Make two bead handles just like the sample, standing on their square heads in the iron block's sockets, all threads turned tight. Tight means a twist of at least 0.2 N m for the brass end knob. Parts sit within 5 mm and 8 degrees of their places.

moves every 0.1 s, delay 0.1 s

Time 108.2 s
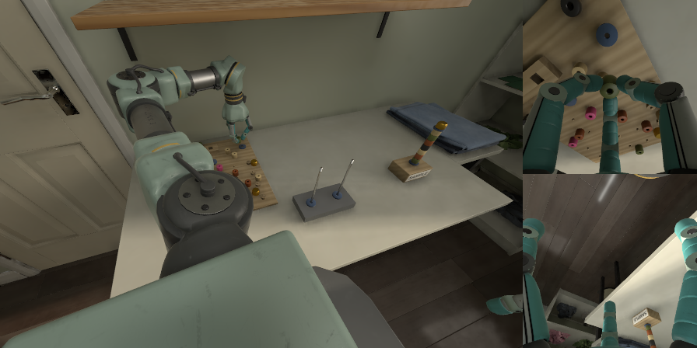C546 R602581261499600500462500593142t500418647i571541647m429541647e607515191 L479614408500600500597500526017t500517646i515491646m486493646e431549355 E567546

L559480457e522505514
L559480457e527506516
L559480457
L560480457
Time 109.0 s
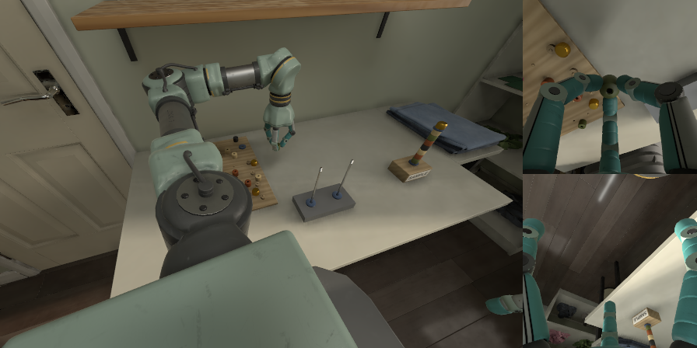C546 R602581261500600500462500593142t500418647i571541647m429541647e607515191 L515603383500600500597500526017t500517646i515492646m487492646e447551364 E567546

L555469459
L553462461500500500500
L551458463
L551457463
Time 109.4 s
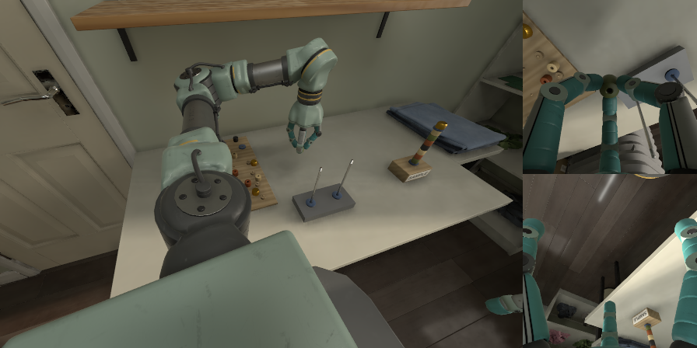C546 R602581261500600500462500593142t500418647i571541647m429541647e607515191 L534594370500600500597500526017t500517646i515492646m487492646e468552370 E567546

L552459462e566484504
L554465461e567478500
L554473461
L546480465
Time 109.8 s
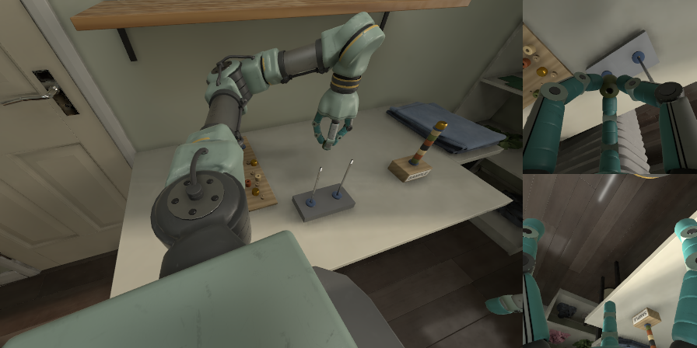C546 R601581261500600500462500593142t500418647i571541647m429541647e607515191 L550582359500600500597500526017t500517646i515492646m487492646e487547371 E567546

L536487472i487508493m511507494
L522492482
L511495490500500500500
hold
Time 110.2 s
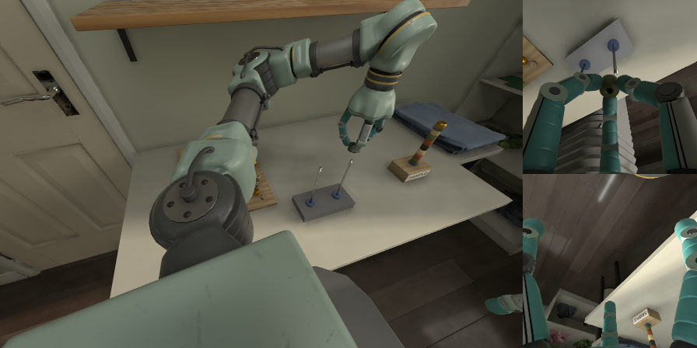C546 R601581261500600500462500593142t500418647i571541647m429541647e606515191 L560579351500600500597500526017t500517646i515492646m487492646e497544370 E567546

hold
hold
L500506498
L500514497
